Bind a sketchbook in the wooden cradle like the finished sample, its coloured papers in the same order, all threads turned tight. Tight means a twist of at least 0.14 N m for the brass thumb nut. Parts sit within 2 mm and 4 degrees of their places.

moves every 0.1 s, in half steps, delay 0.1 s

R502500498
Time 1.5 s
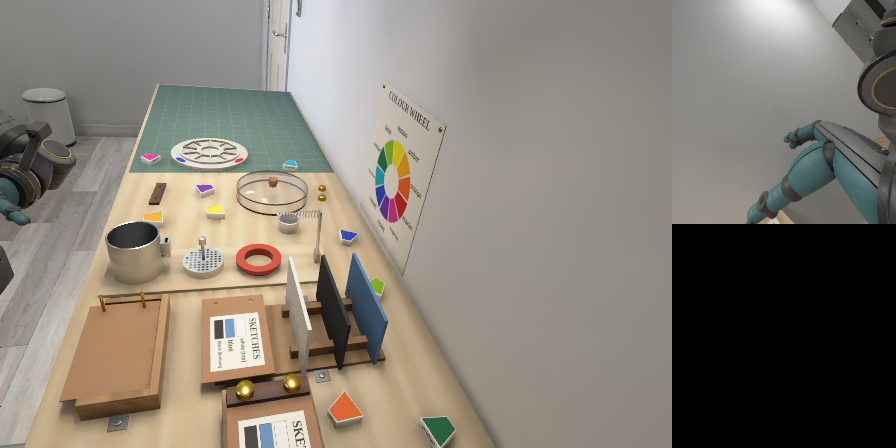C533 R405572341566498425425490434081t513490603i518589604m503590605e329535387

R502506498
R502520498e500518500
R502536498e500536500
R502550498e500550500
R502552498e498554498
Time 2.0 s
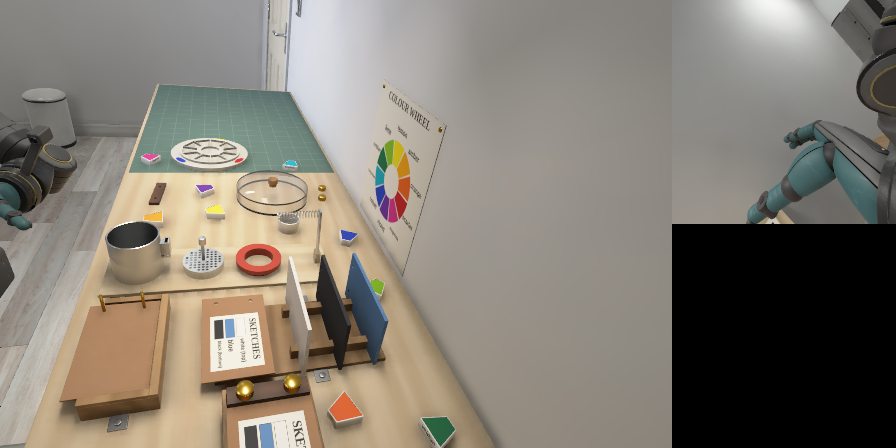C533 R405574341566498425425490434081t513490603i518589604m503590605e329538387

R502542500e498544498
hold
hold
R502504498
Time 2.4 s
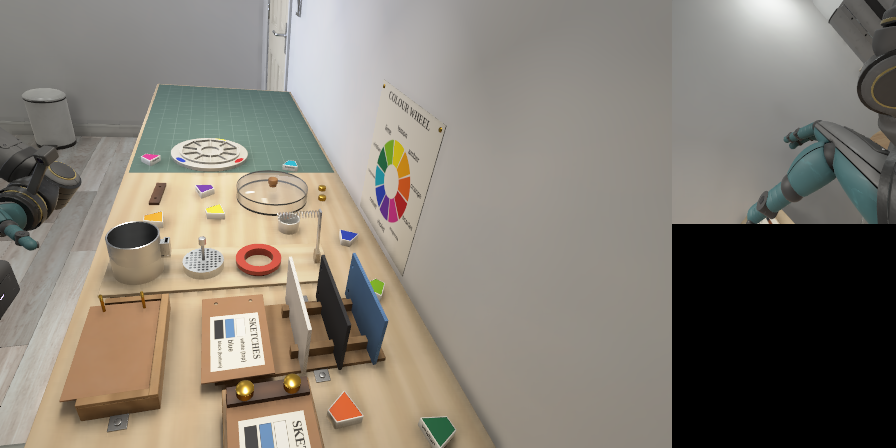C533 R405581341566498425425490434081t513490603i518589604m503590605e329545387

hold
hold
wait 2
R506500502502498496500
R515500507503496488500e506500502
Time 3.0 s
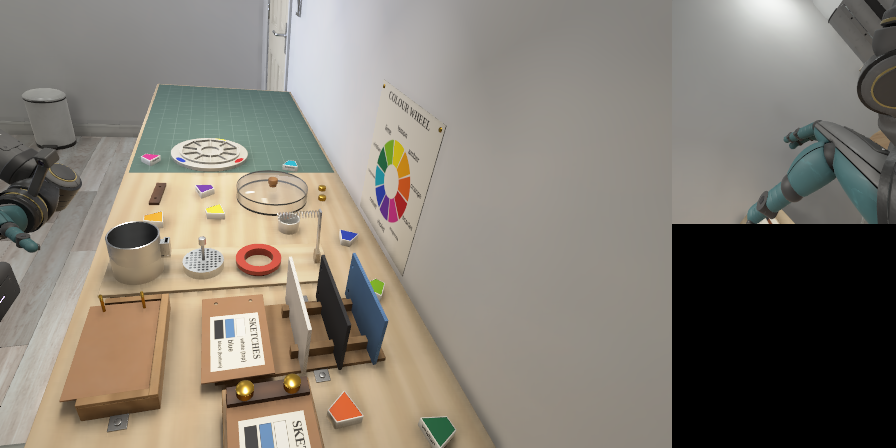C533 R405582341566498425425490434081t513490603i518589604m503590605e329545387

R525502516506492477500e512500503
R538504525511486463500e521500506
R549506536516482451500e529500508
R560508545523478436500e535498509
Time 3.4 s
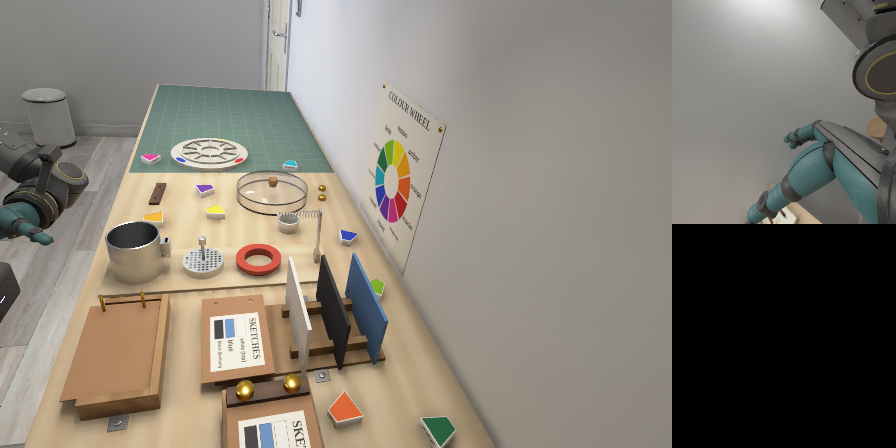C533 R409582344569492428428502431081t513490603i518589604m503590605e330546387

R571510552530476425500e543498509
R579514560539474413500e549498508
R586516565546476404500e555498508
R592518571558476395500e561498505
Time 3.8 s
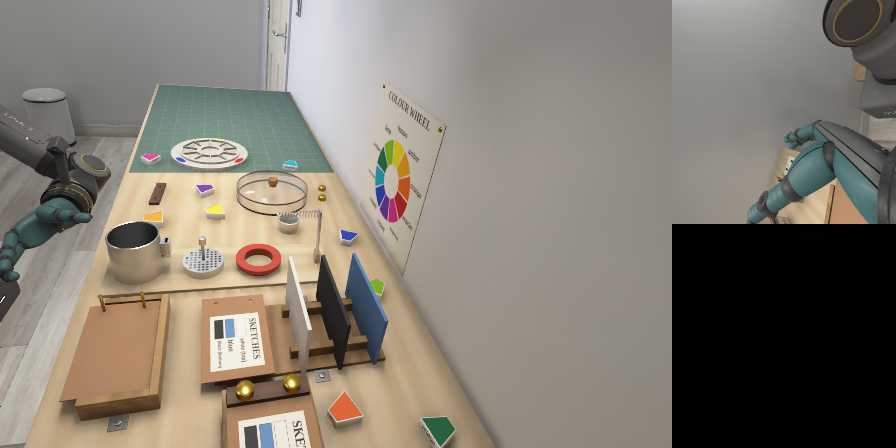C533 R419583352571474434446540426081t513490603i518589604m503590605e337545389

R596520572567480390500e564498501
R598522574577484385500e566498497
R603522576587488382500e570498492
R605520578595494382500e569496488
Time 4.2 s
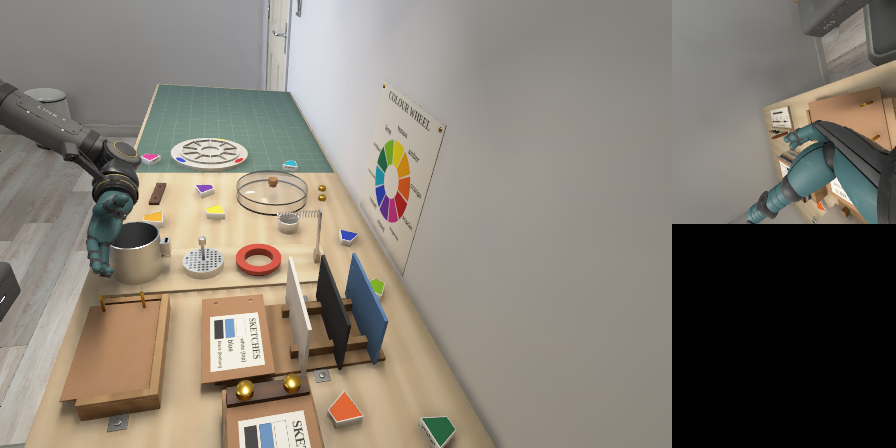C533 R433585364557460429491583445081t513490603i518589604m503590605e346546390

R605516578603500383500e569496484
R605508576607506387500e567496480
R604500574611510390500e562496477
R602490570612514398500e560494475
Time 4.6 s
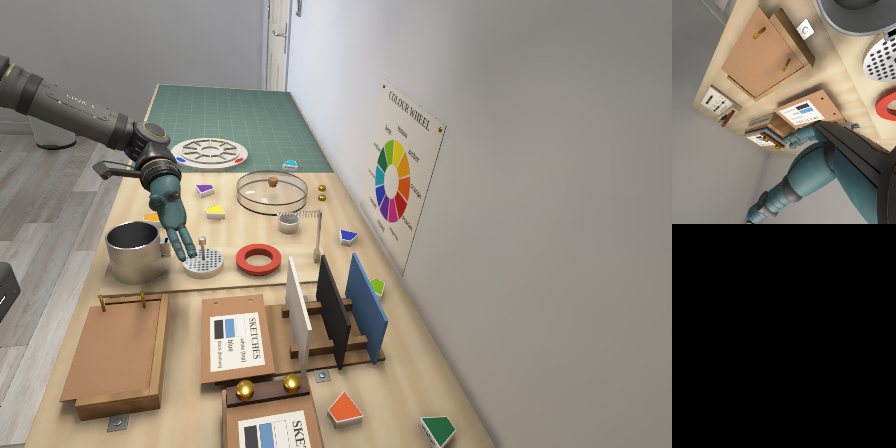C533 R449588375534475410547588493081t513490603i518589604m503590605e357545388

R598480566611518405500e554494473
R591472561607520415500e550494472
R585464553600520424500e544496472
R578460546591518432500e536496473
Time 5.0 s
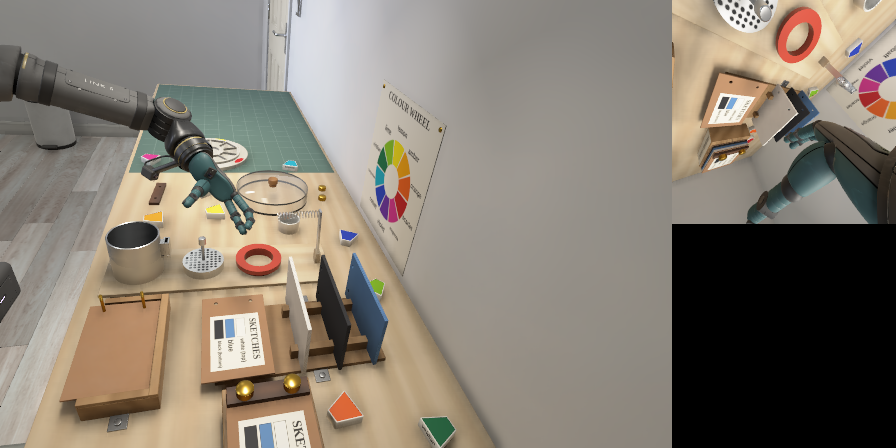C533 R463587386522517404584546527081t513490603i518589604m503590605e366545385

R567458537580516443500e530496477
R557458529566514454500e524496480
R544464520553510466500e517496483
R529474514538508475500e511496487
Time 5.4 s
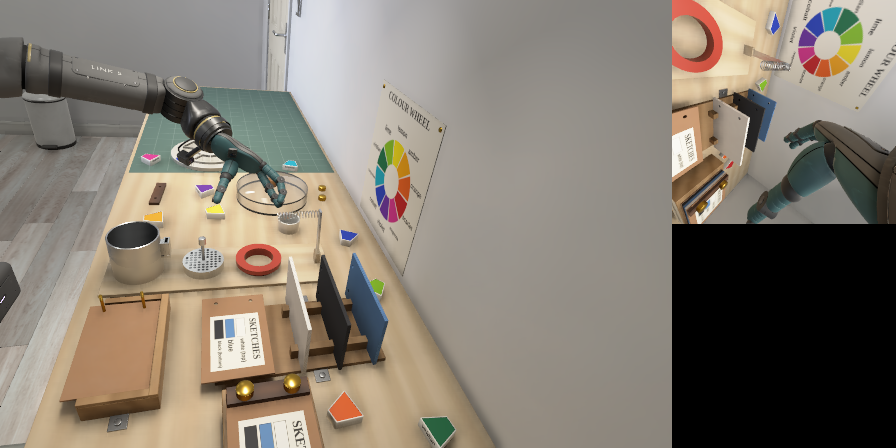C533 R473582392524548416595506530081t513490603i518589604m503590605e372545381

R517484507
hold
hold
hold
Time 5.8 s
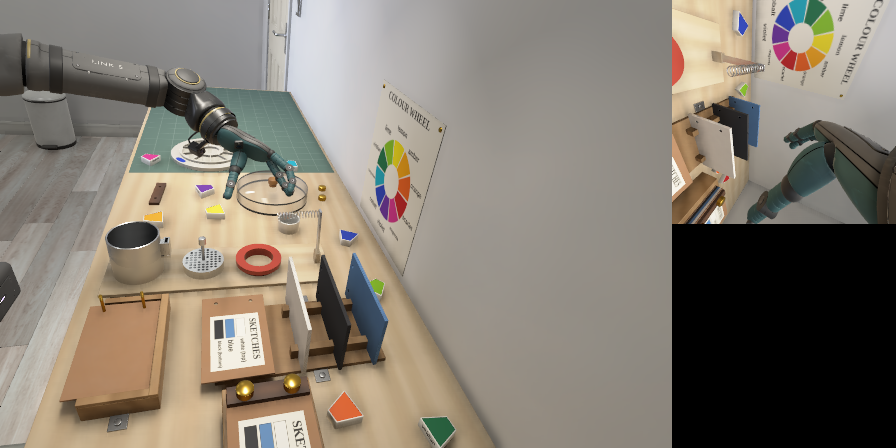C533 R476580394526557422596494528081t513490603i518589604m503590605e373544380

hold
hold
hold
R502500496
hold
R502498496
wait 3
B502500501
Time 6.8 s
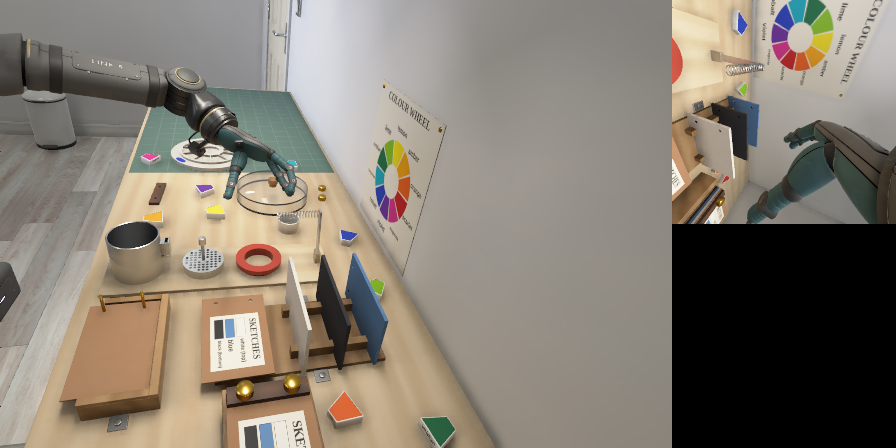C533 R476579394526557422596494528081t513490603i518589604m503590605e374544379

B511501506
B526503513
B540505519
B545506522
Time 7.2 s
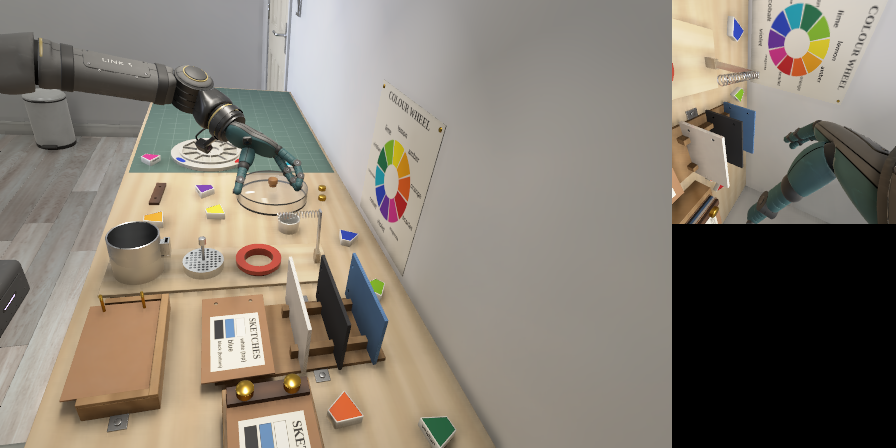C533 R481579399528557423595494530081t513490603i518589604m503590605e377544382

B540505520
B526503513
hold
hold
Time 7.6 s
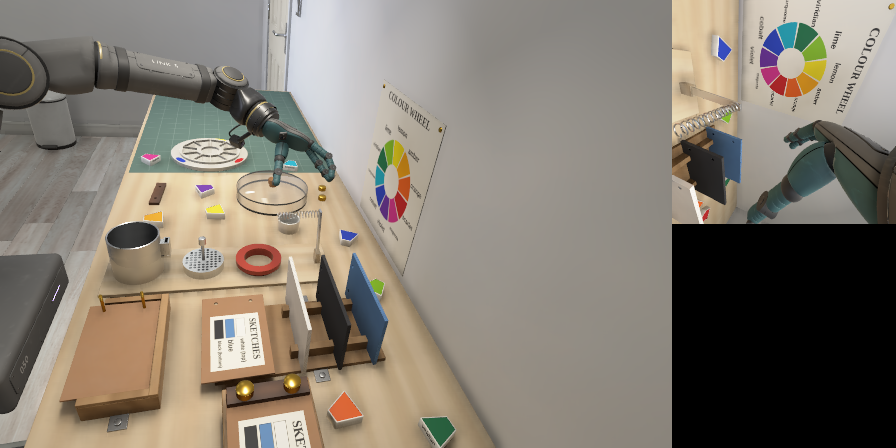C533 R493580412531557424594495535081t513490603i518589604m503590605e391544389

hold
hold
hold
hold
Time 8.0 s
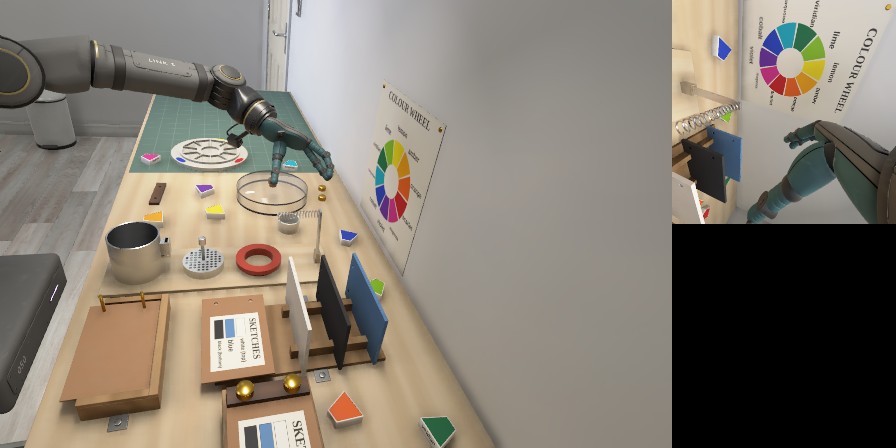C533 R492579411532557424594494535081t513490603i518589604m503590605e390544389

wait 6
R509520489506496498500t500504501i500497501m500496500
R516544479512492497500t500509501i500491501m500491500
R527572468518488495500t500511501i500489501m500488500
R533592459521486492500t500513500i500488500m500488500
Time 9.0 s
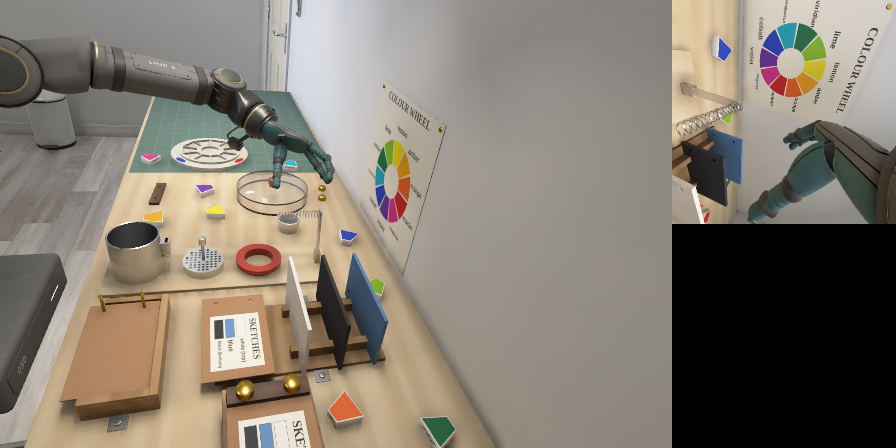C533 R493582410533558426593493536079t513494604i518585605m503586605e390544389

R536602455523484492500t500511500i500490500m500488500
R534604455524484494500t500511500i500489500m500488500
R531600459520486496500t500513500i500489500m500488500
R527594464514490497500t500512500i500489500m500488500
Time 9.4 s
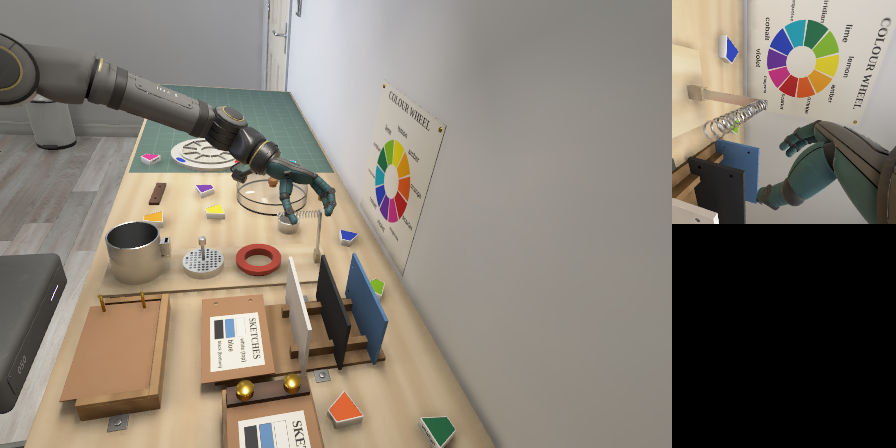C533 R499597405541564435590484542050t513508605i518571606m503571605e390543388

R524584470t500501500i500498500m500498500
R520574474t500507499i500494499m500497499
R515550483t500501500i500497500m500497500
R507528489t500504500i500495500m500495500
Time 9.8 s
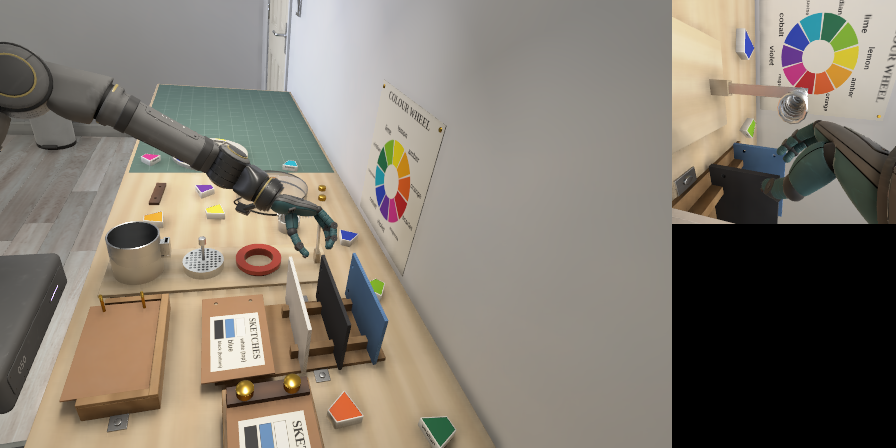C533 R503611400545567441587481545034t513516605i518563605m503562605e392548393

Rt500504500i500497500m500499500
Rt501515496i500490497m500496498
Rt500502500i500498500m500499500
R502500498t500498501i500502501
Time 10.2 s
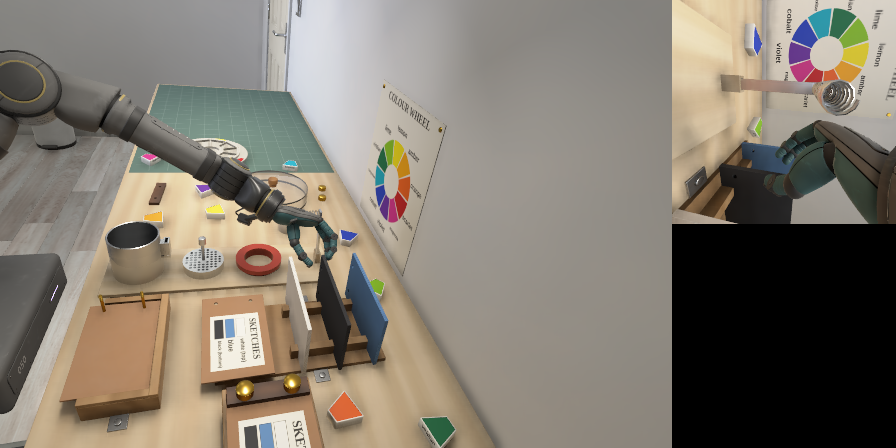C533 R503614399545567441587481545021t513523604i518556605m504558605e393550394

hold
hold
Ri500501500
hold
hold
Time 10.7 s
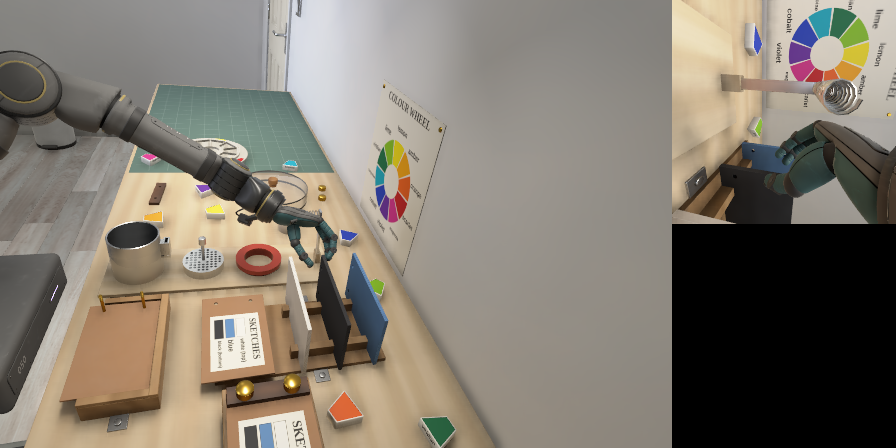C533 R504614399545567441587481545023t513522605i518558606m504558605e393550394

R505512490500506506500i500499500m500499500
R510524481499510510500
R514534473497514514500
R513538469495516516500t500504500i500496500m500498500
R512530475t500506500i500494500m500495500
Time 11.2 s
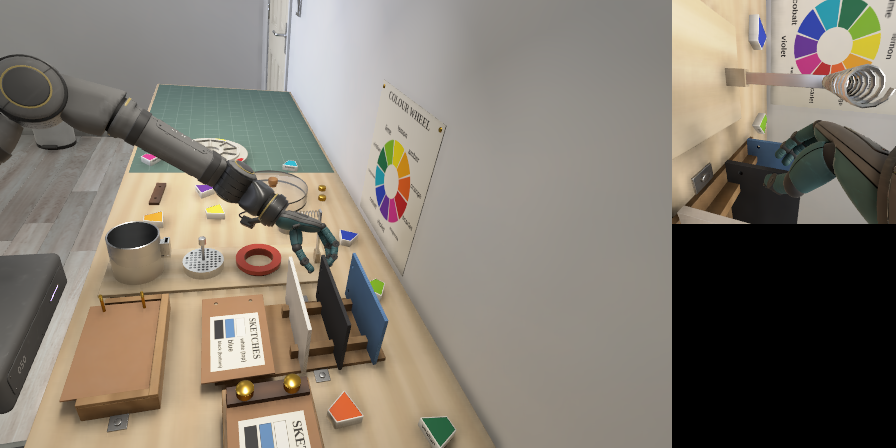C533 R505617397540568439590484541023t513521605i518557606m504557605e396551393

R509518483499508508500t500506500i500494500
Rt500506500i500494500m500495500
R502504496t500506500i500494500m500495500
Rt500506499i500493499m500495500
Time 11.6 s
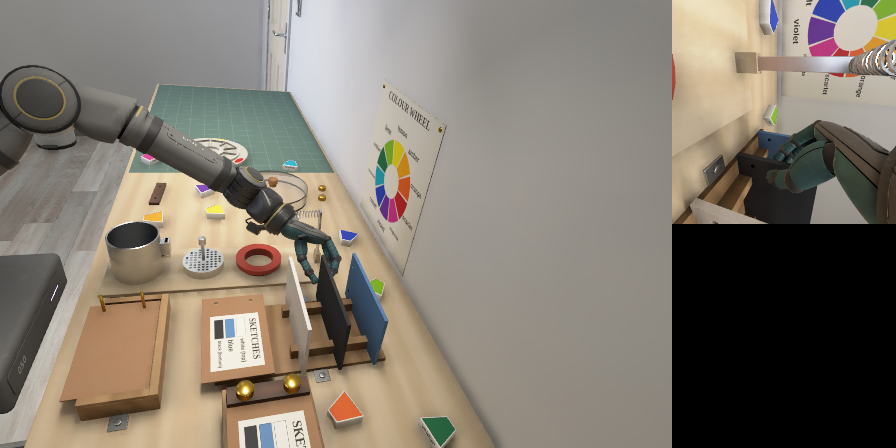C533 R506621394533570436593490536011t513528605i518551606m504552605e400553391

Rt500506499i500493499m500495500
Rt500501500i500498500m500495500
Rm500495500
R500496498t501512496i499492497m500498498
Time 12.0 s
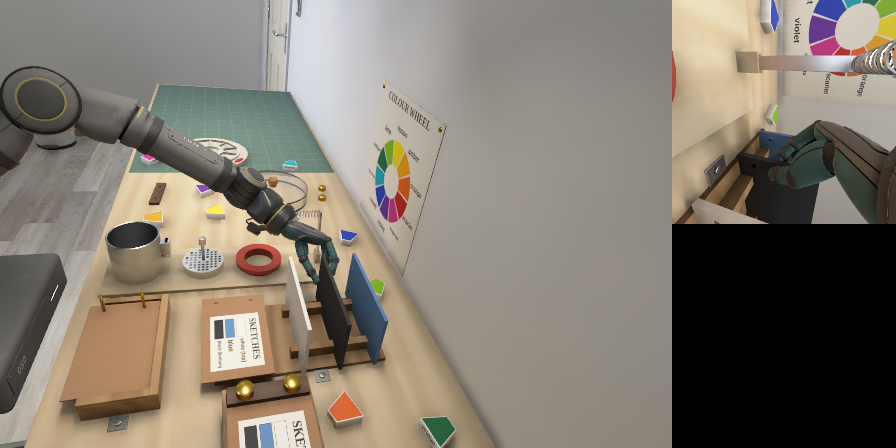C533 R506621394532570436593490536003t513530605i518546606m504547606e401553391

R499476492t502523490i499485493m500495496
R499452488498500500500t504530485i498481490m501493495
R497426484492500499500m501492495
R493408485484502497500t503527486
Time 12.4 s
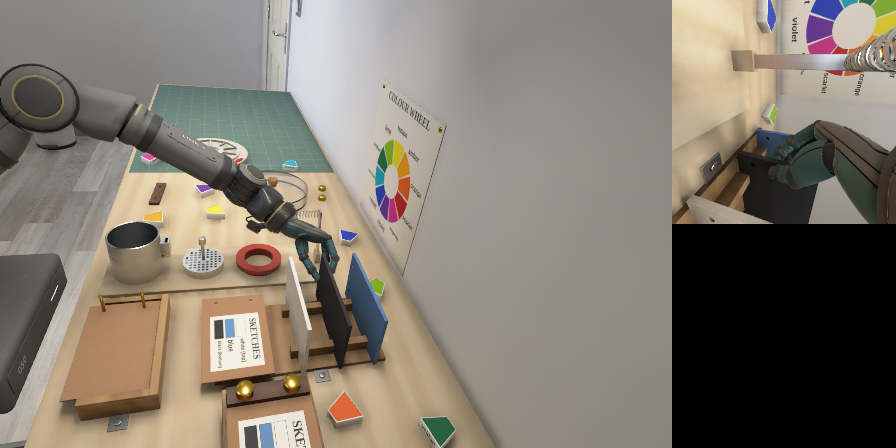C533 R506619393532570436593490536000t514533604i522545606m503546605e400552390

R489392487471502494500i496481490
R485384491461504495500
R480376498456504498500
R474374500456504508500
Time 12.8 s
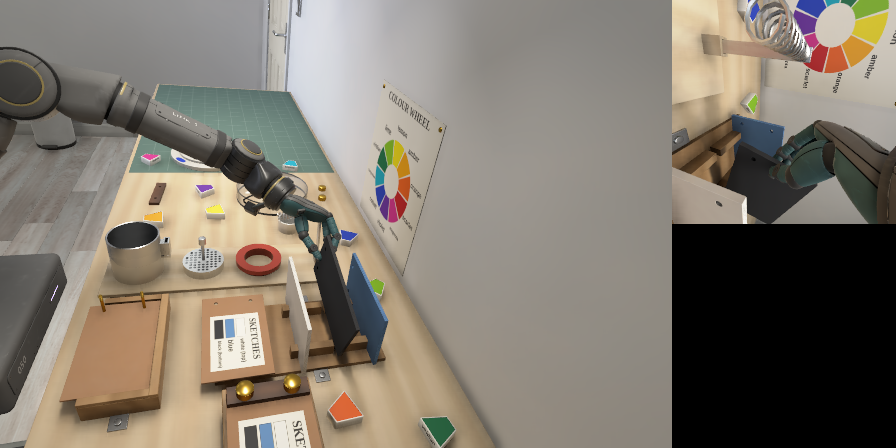C533 R505603391533561428593492536000t513533604i519545605m505547605e397546387

R454388500460506527500
R433410495466510551500
R413446489474512572500
R400478484483514586500
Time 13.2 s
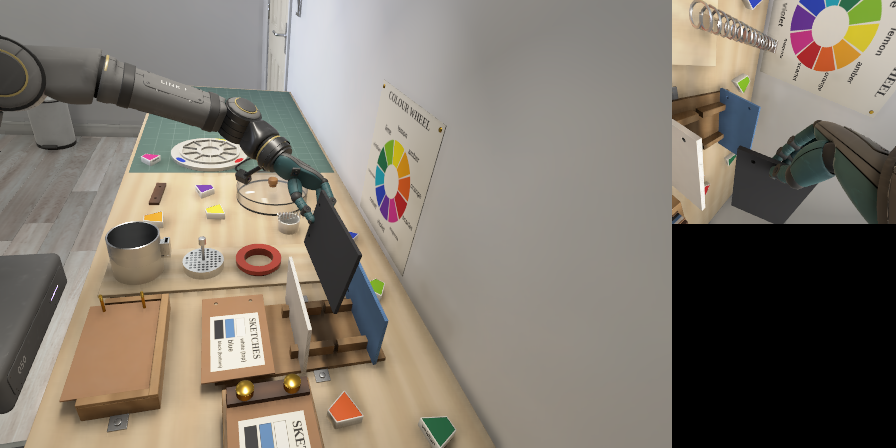C533 R498585390526546415594510533000t512533604i518544605m505547605e394543385

R394504481488516593500
R390522477492518595500
R385538473494518597500
R379554470494518595500
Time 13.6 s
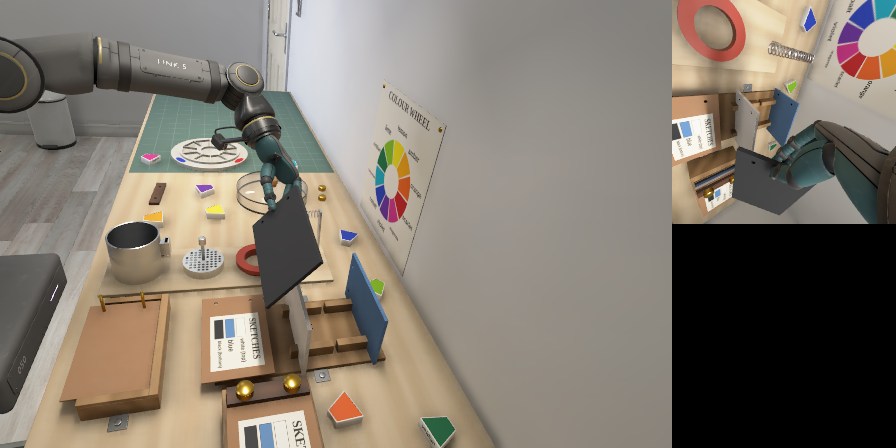C533 R482583387498544410581553524000t512533604i518544605m505547605e397542381

R375572464494518593500t506527486i498483492m499490495
R372588460493518587500
R372600458493518583500
R374604456494518579500
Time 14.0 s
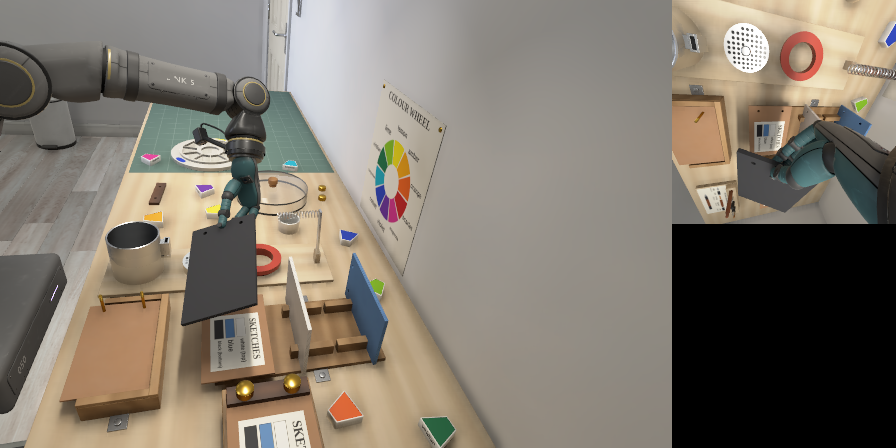C533 R462593383471532410548586515000t511532604i517544605m503547605e399543380

R388594461496516569500
R407578468496514554500
R438552479497510536500
Rt507528485i499483491m502491496
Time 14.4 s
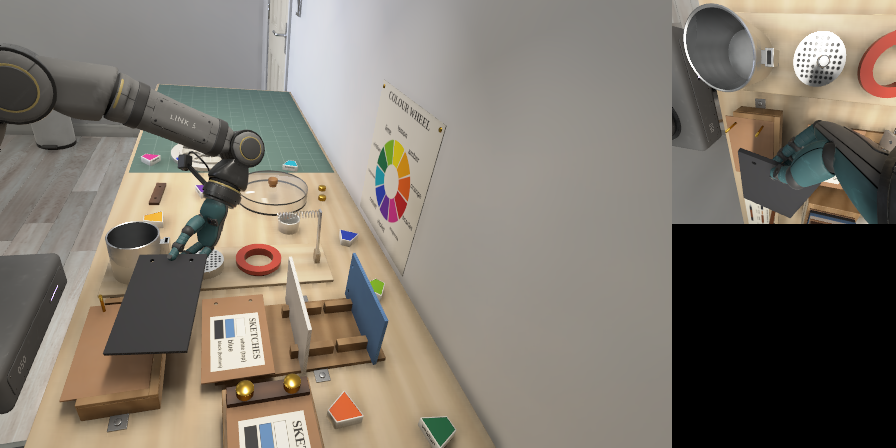C533 R444607377455515412513599510000t511532604i517544605m502547604e401544379

R487512493
hold
hold
R500500498
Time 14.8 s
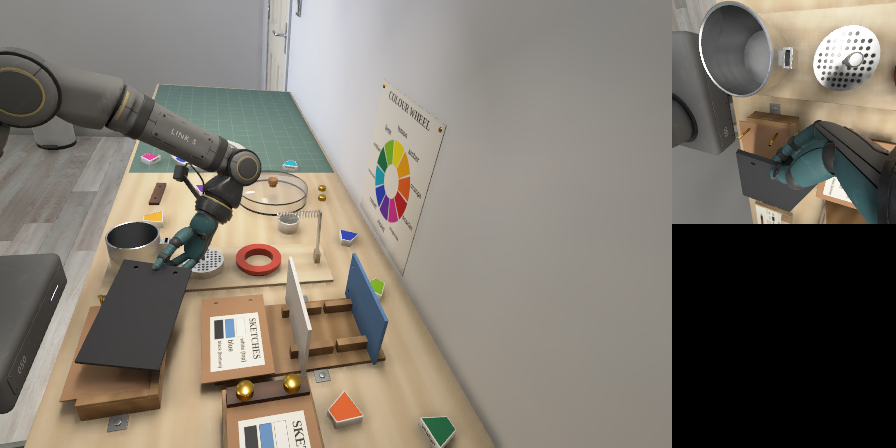C533 R440610375451510413505599509000t512532604i518543605m505547605e402544379

hold
hold
hold
hold
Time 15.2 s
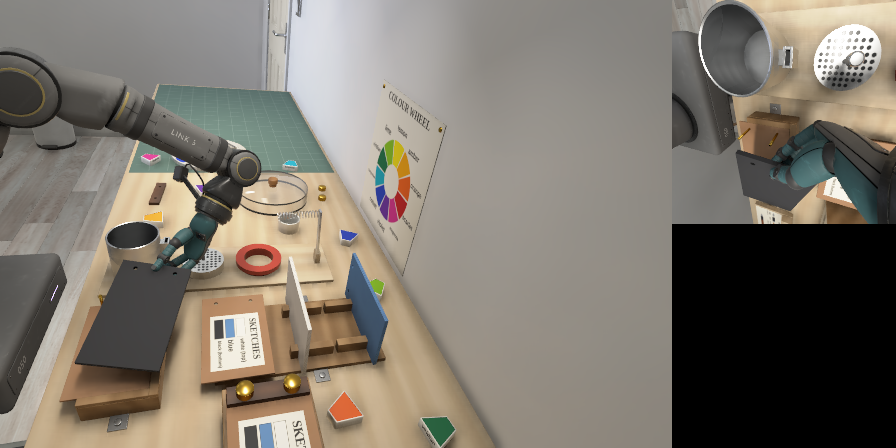C533 R439610375451510413505599509000t512532604i518543605m505547605e402544379

Rt508528486i498484492
R498500498500498500500
R477502494500488500500
R453504488500476500500
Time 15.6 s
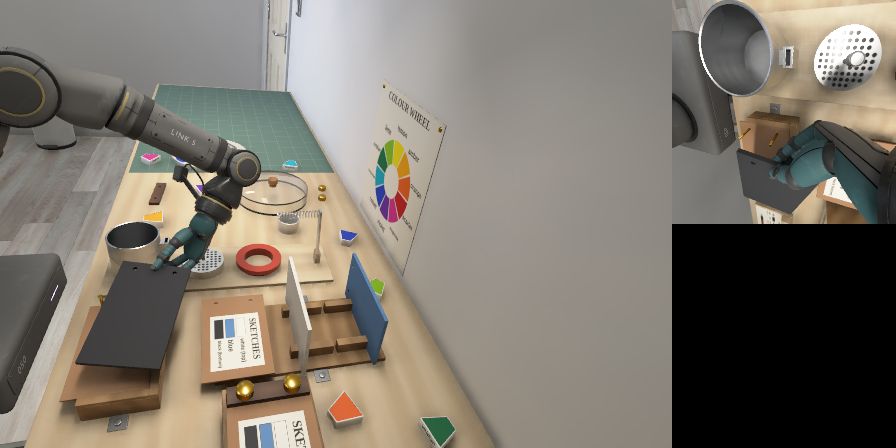C533 R439610375452510413505599509000t512532604i518544605m505546604e402544379

R432508483504466500500
R422512480508462501500
R436518483520470504500
R457520487533480507500
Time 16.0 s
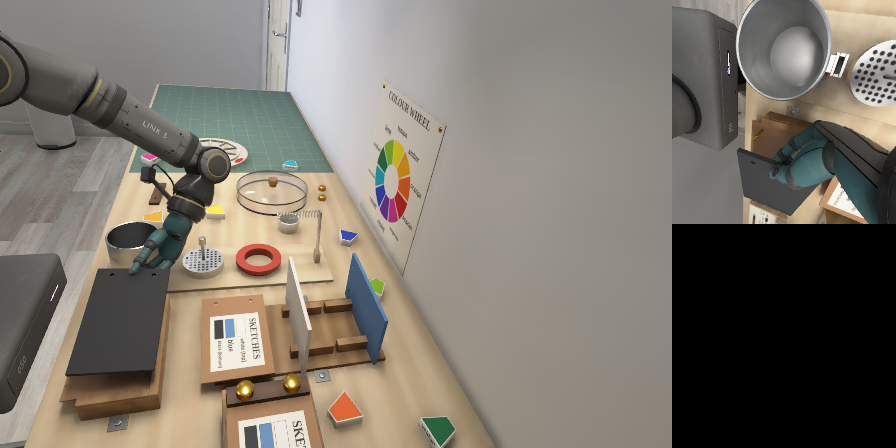C533 R430612373467512406503599512000t513532604i518544605m505546604e395538377

R477522492541492511500
R490522495543498511500
R496516496533500507500
hold
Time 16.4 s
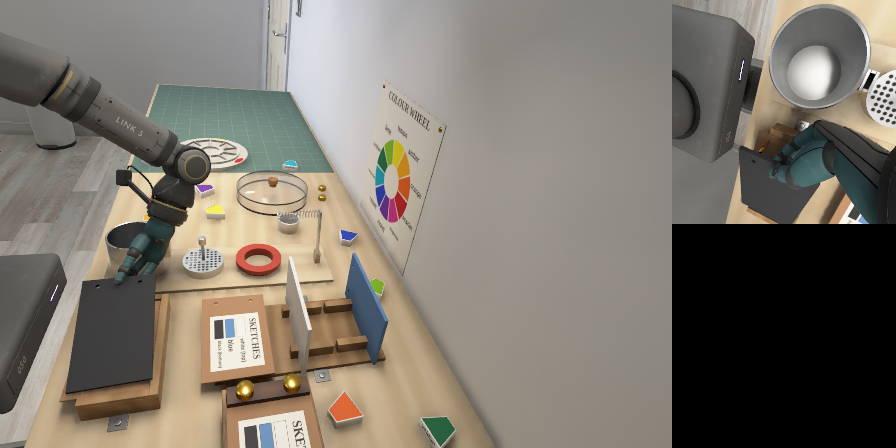C533 R426616372471530409497595532000t514532605i518544605m505545604e390533371

Rt506529485m499493497
hold
hold
R502498498492502499500t505528485i499481490m501494497
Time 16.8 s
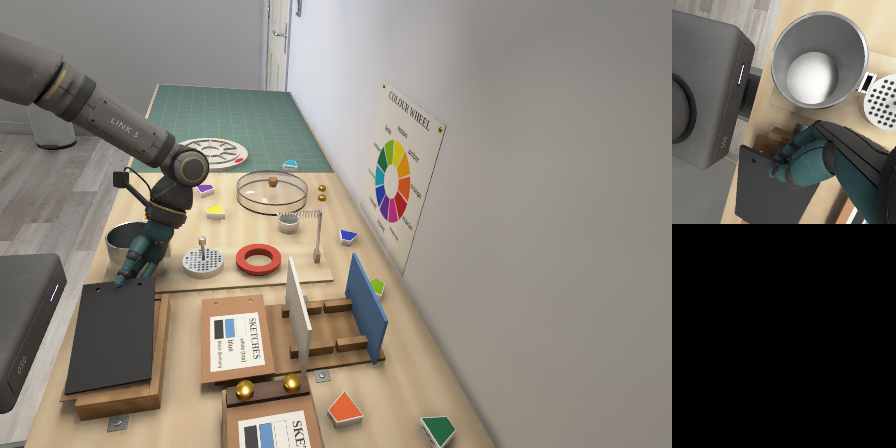C533 R426617372471535411496593537000t514533604i518545606m503545605e389532369

R502498500484506497500
R502498500484508497500
R504498500490508499500
R502500498504506502500
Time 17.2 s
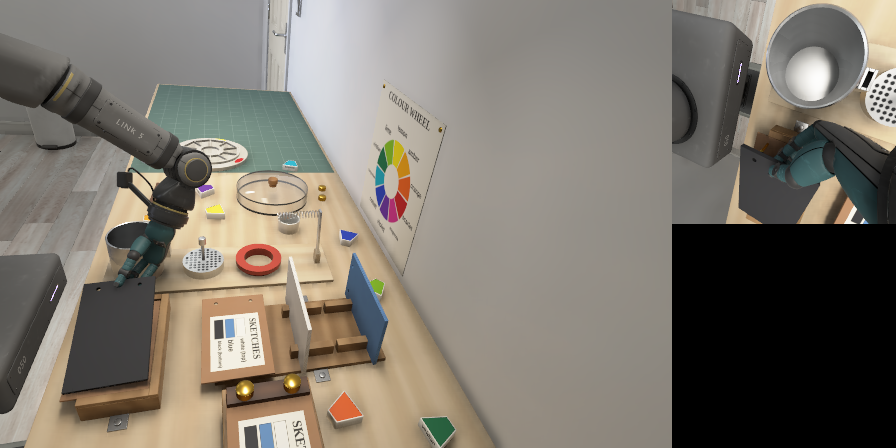C533 R426616372469529410498595531000t514533604i517545605m504545605e390533370

R502502498514504503500
R502502498516502503500
hold
hold
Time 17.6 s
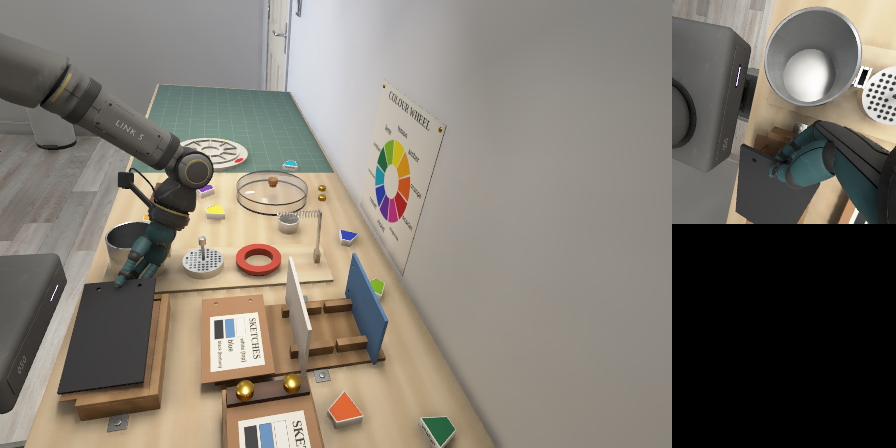C533 R426617372467534412497593536000t514533604i517545605m504545605e390533370

Rt504527486m500493497
hold
hold
R500504498504498502500
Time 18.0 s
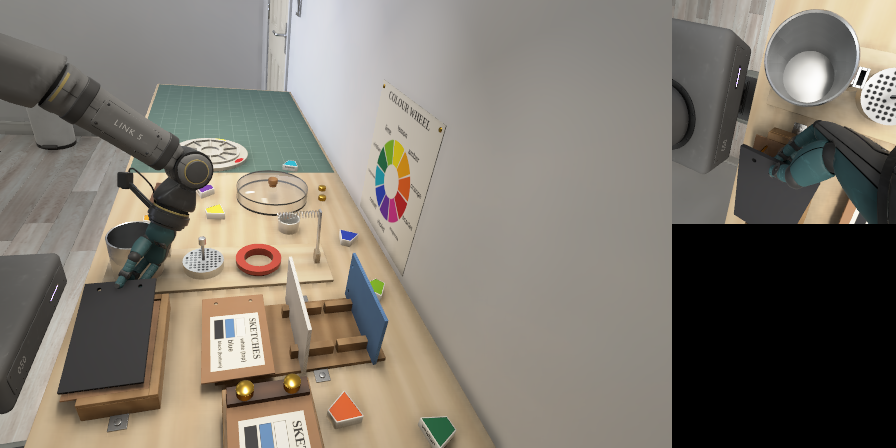C533 R426617372467535412497593538000t514533604i517545605m504546605e390532369

R500508498510496503500
R500512498516496503500
R500512498520496504500
R502514498522498504500
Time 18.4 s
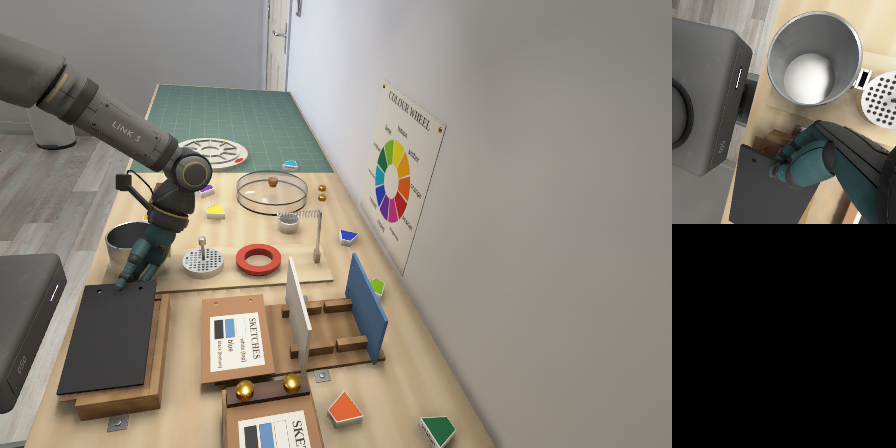C533 R426618372468539414495590542000t514533604i517546605m504546605e390532368

R502512498522500504500
R502510496516500503500
hold
Rt503526487i499479490m500492496
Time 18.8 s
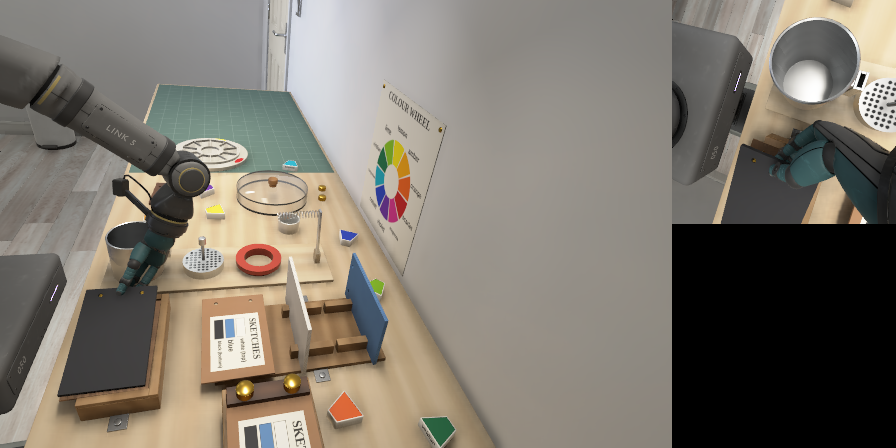C533 R426620371467547418493585552000t514534604i517547606m504546605e390532366

hold
hold
R500502498506500503500
R500504498512500505500t501519492i498484493m500494497
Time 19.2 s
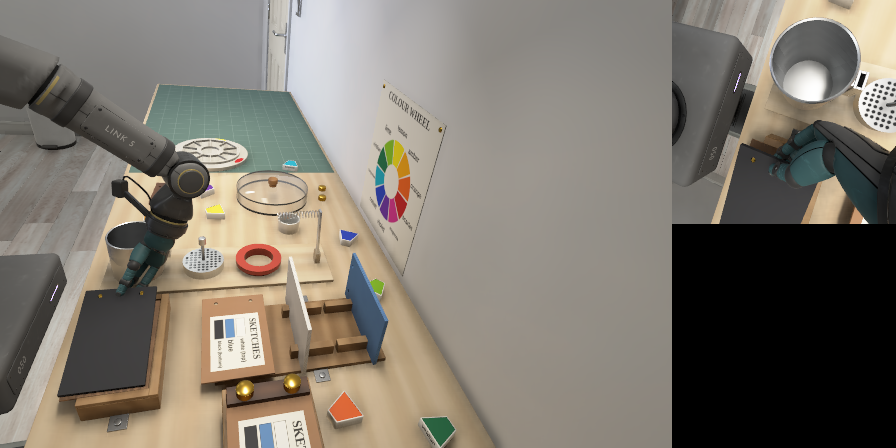C533 R426621371467548418493585552000t515534604i519547606m504546605e390531366

R502506498516500505500t500507498i499494498m500498499
R502506498518500505500t499500500i499500500m500501500
Rt499500499i498501500m500502500
R500500498508500503500t499499499i499502499m500502500
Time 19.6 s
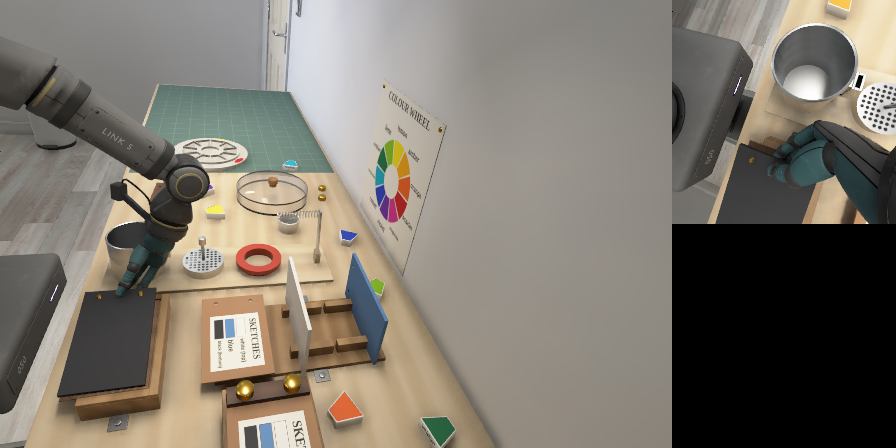C533 R426622371466553422491580559003t516532605i519549607m504547606e390531365

Rt499498499i499501499m500503500
R500496500t499495500i499505499m500505500
Rt498494500i499504499
R502496500502502498500t498496501m499502500
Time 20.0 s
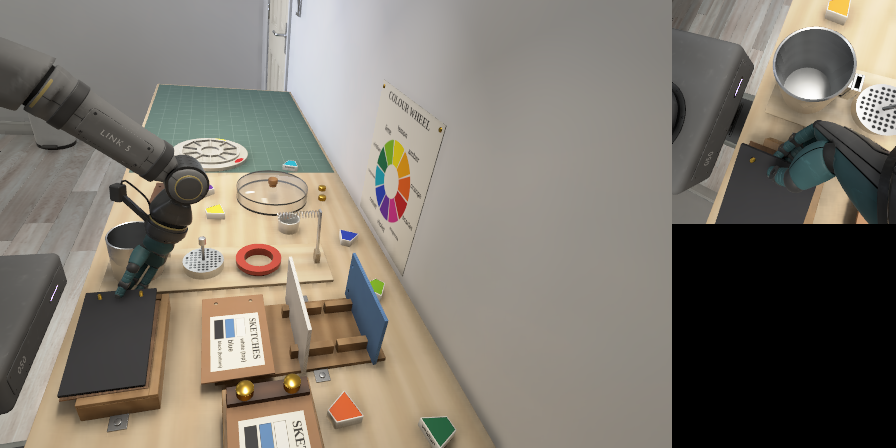C533 R426622371466554424490579561010t515529604i518552606m504551605e390531364

R500496504503512488500i499500500
R497496508504524478500i500498500
R495498514505536467500
R494498519505542461500t499501500i500498500
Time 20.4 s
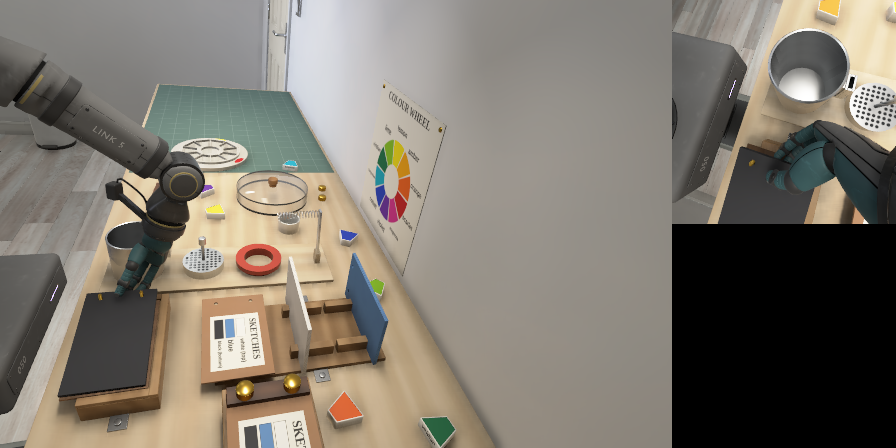C533 R426621372464558427500578562014t513526605i518554606m503552605e388530363

R494498521507546459500
R494494521507544459500
R499474516506532469500
R507450513502518480500t500498500i500502500m500502500
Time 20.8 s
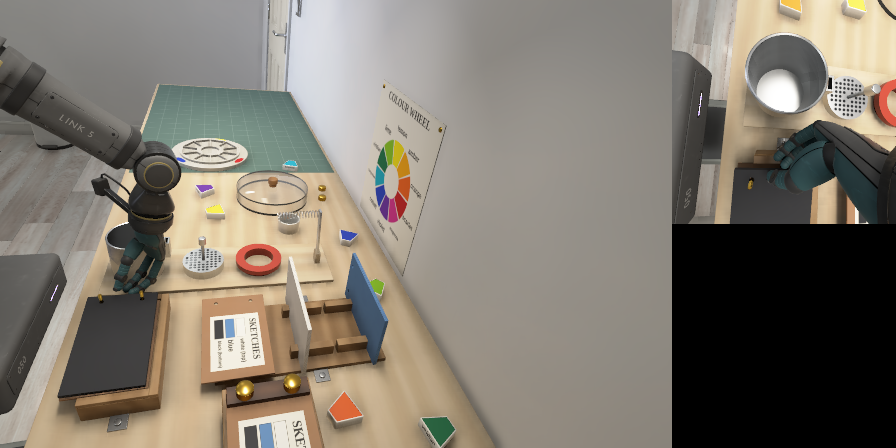C533 R425621376462568438531573561013t513527605i518552606m503552606e380527359

R527424516502508480500t500494500i500505500m500505500
R550408522504504472500i500505500m500505500
R579408530504502453500
R601416538507502435500
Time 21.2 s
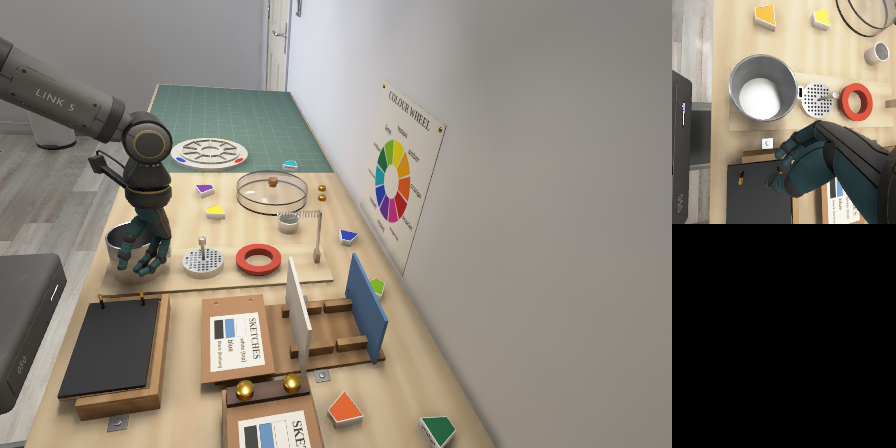C533 R429610379468574441544567560022t513522605i518557606m503557606e374525355

R618426542506502423500
R628434546507502415500
R634446545509502415500
R638462547511502417500
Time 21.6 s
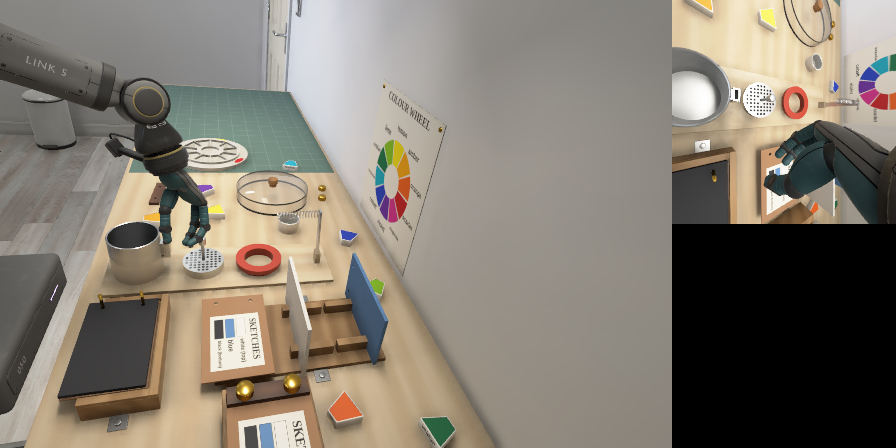C533 R448599385498582444567543561024t513521605i518557606m503557606e371525353

R642484544512502423500
R644504544512502427500
R646522542512502431500
R644534540513502435500
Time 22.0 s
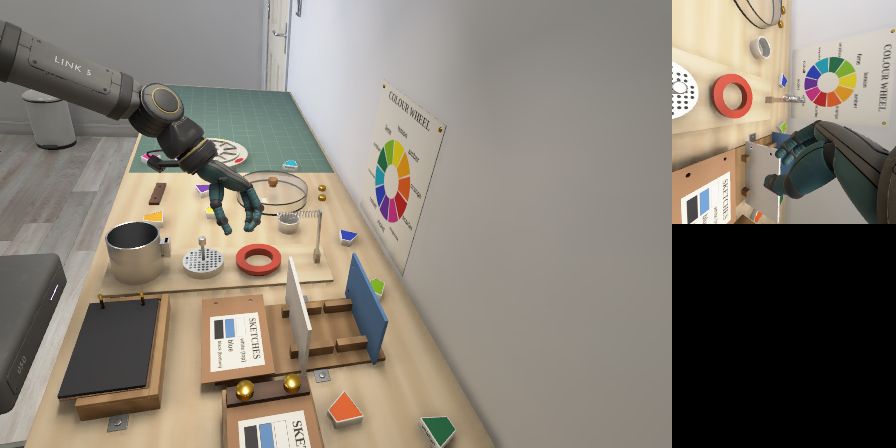C533 R471596392531579447580509560024t513521605i518557606m503557606e376526357

R644542540513500439500
R642546539511500443500e588560591
R631550535510498451500
R619554532507498461500
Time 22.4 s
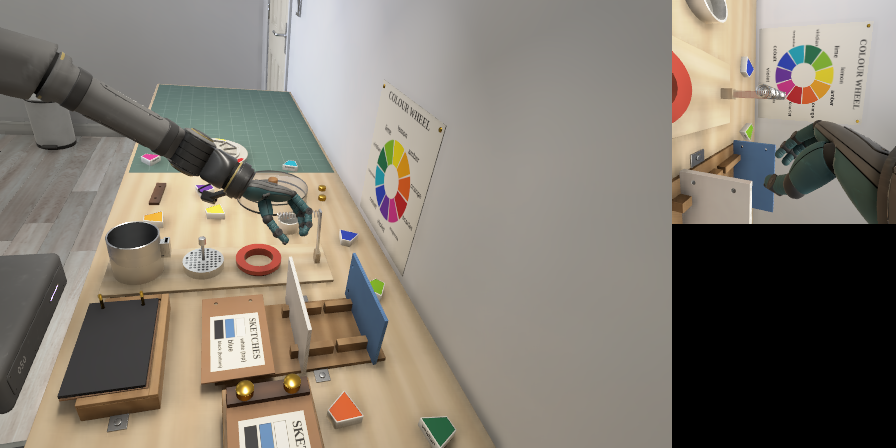C533 R494601398554569451579479558024t513521605i518557606m503557606e388532369

R606558525506498473500
R596562520503498484500
R583554511501498490500
R567544505
